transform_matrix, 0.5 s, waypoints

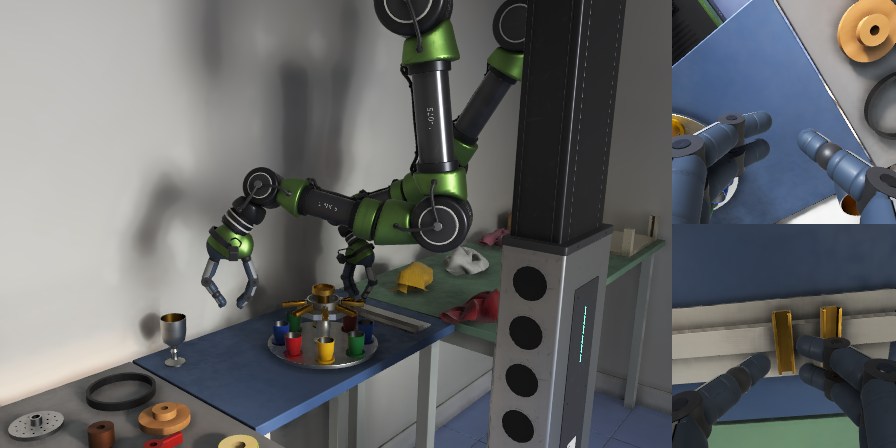R 500 -168 853, 0 0 -100, 100 0 0, 19, tips 0 -19 145, 12 18 147, -12 18 146. L 382 388 1004, 0 0 -100, 64 77 0, 19, tips 0 19 145, 12 -17 146, -12 -18 147. Base. Camera -530 1118 1410, 64 -74 -21, -75 -66 1
right matrix: 0.002 1.000 -0.002 0.500 1.000 -0.002 0.003 -0.168 0.003 -0.002 -1.000 0.853; gripper: 0.019; thumb: 0.000 -0.019 0.145; index: 0.012 0.018 0.147; middle: -0.012 0.018 0.146
left matrix: -0.769 0.640 0.000 0.382 0.640 0.769 0.004 0.388 0.002 0.003 -1.000 1.004; gripper: 0.019; thumb: 0.000 0.019 0.145; index: 0.012 -0.017 0.146; middle: -0.012 -0.018 0.147
base: 0.000 0.000 0.000

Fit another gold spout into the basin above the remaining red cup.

right matrix: 0.002 1.000 -0.003 0.501 1.000 -0.002 0.003 -0.168 0.003 -0.003 -1.000 0.834; gripper: 0.020; thumb: 0.000 -0.018 0.145
left matrix: -0.769 0.640 0.000 0.382 0.640 0.769 0.003 0.388 0.002 0.003 -1.000 1.004; index: 0.012 -0.018 0.146
